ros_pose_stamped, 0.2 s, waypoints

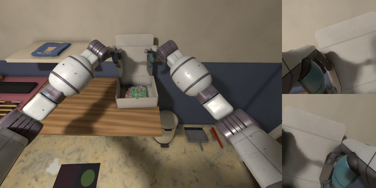R 954 -64 1070, 33 26 -91, 94 -10 32, 51, tips 22 23 153, 30 94 155, 6 94 154. L 949 156 1073, 35 -22 -91, -93 -17 -32, 51, tips 22 -22 153, 30 -93 155, 6 -94 154. Base. Head 0 43. Camera 165 0 1504, 73 0 -68, 0 -100 0
right_pose: {position: {x: 0.9538, y: -0.0643, z: 1.0695}, orientation: {x: 0.708, y: 0.672, z: 0.215, w: 0.021}}
right_gripper: {position: 0.0506}
right_thumb: {thumb_x: 0.0216, thumb_y: 0.0226, thumb_z: 0.1534}
right_index: {index_x: 0.0295, index_y: 0.0937, index_z: 0.1545}
right_middle: {middle_x: 0.0061, middle_y: 0.0936, middle_z: 0.1544}
left_pose: {position: {x: 0.9489, y: 0.1558, z: 1.0734}, orientation: {x: -0.736, y: 0.643, z: -0.211, w: 0.034}}
left_gripper: {position: 0.0505}
left_thumb: {thumb_x: 0.0217, thumb_y: -0.0223, thumb_z: 0.1531}
left_index: {index_x: 0.0300, index_y: -0.0928, index_z: 0.1550}
left_middle: {middle_x: 0.0061, middle_y: -0.0937, middle_z: 0.1544}
base: {forward: 0.0000, left: 0.0000, turn_left: 0.000}
head: {pan: -0.001, tilt: 0.752}

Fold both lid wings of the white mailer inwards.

right_pose: {position: {x: 0.9545, y: -0.0628, z: 1.0693}, orientation: {x: 0.710, y: 0.670, z: 0.214, w: 0.021}}
right_gripper: {position: 0.0500}
right_thumb: {thumb_x: 0.0214, thumb_y: 0.0221, thumb_z: 0.1534}
right_index: {index_x: 0.0299, index_y: 0.0939, index_z: 0.1545}
right_middle: {middle_x: 0.0060, middle_y: 0.0935, middle_z: 0.1544}
left_pose: {position: {x: 0.9510, y: 0.1521, z: 1.0741}, orientation: {x: -0.738, y: 0.640, z: -0.211, w: 0.035}}
left_gripper: {position: 0.0500}
left_thumb: {thumb_x: 0.0215, thumb_y: -0.0219, thumb_z: 0.1532}
left_index: {index_x: 0.0297, index_y: -0.0933, index_z: 0.1546}
left_middle: {middle_x: 0.0061, middle_y: -0.0936, middle_z: 0.1545}
base: {forward: 0.0000, left: 0.0005, turn_left: 0.000}
head: {pan: -0.003, tilt: 0.752}
